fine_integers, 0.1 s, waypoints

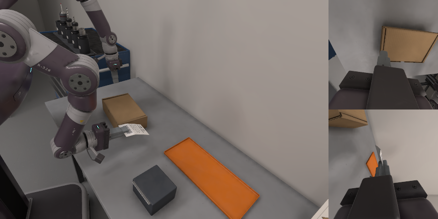R 459 -139 151, 95 28 -14, 13 4 99, 0. L 479 244 172, 9 -8 -99, 14 -99 9, 0. Base. Camera 375 -708 683, 32 74 -59, 94 -33 9
45920,-13894,15116,11482,15314,13298,32,47866,24358,17227,30462,2249,1213,0,0,0,0

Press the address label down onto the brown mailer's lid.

45962,-11073,15100,11480,15337,13341,0,48202,23677,17047,30516,2099,1151,0,-1,-1,-2
